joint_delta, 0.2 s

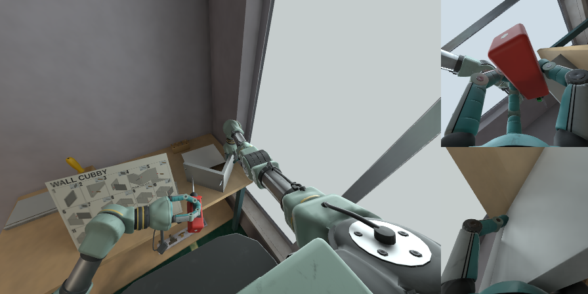R joints 57 14 -3 33 45 -111 -19, 625 -362 859, -1 -1 -100, 71 70 -2, 7, tips 0 -19 145, 2 6 145, -7 7 142. L joints 24 22 -38 123 98 -76 -14, 350 -71 1031, -3 -93 -35, 5 35 -93, 24, tips 0 49 146, 8 -2 140, -1 -2 144. Torso joints 462. Base. Head -26 41. Camera 97 -34 1506, 68 -33 -65, -44 -90 0

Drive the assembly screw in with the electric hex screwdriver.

R501501490472492536482543t500540468i461473443m537476454 L542473428380618427356507t500445474i468524459m526524471 E501500
